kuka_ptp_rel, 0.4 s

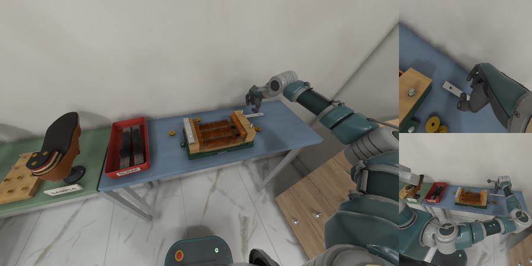R joints 77 59 -74 78 75 -57 13, 662 -339 858, 0 1 -100, 99 13 0, 21, tips 17 22 106, 17 72 108, 6 44 74, -10 41 66, -22 40 60. Torso joints 579. Base. Camera 132 -13 1298, 66 -7 -75, -11 -99 0

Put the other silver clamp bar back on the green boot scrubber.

PTP_REL {A1 -1.55, A2 0.47, A3 -0.84, A4 -2.85, A5 1.95, A6 3.06, A7 -3.52}
GRIP(20.9)
SET_torso({t1 -1.4})
